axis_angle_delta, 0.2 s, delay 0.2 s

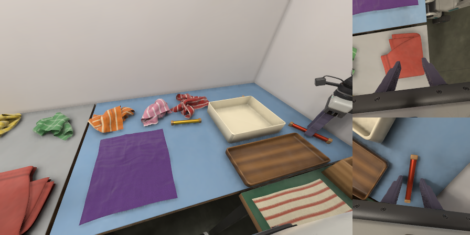R 359 -674 24, 0 0 -100, 46 -89 0, 48. L 331 389 168, 0 0 -100, -100 1 0, 60. Base. Head -15 42. Camera 151 -22 426, 72 -19 -67, -26 -97 0

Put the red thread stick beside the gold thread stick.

right position: 0.0 0.0 -1.3; rotation: -0.31 -0.82 0.48 0.1
left position: 0.0 0.0 0.0
base: 0.0 0.0 0.0
head: -0.1 0.0
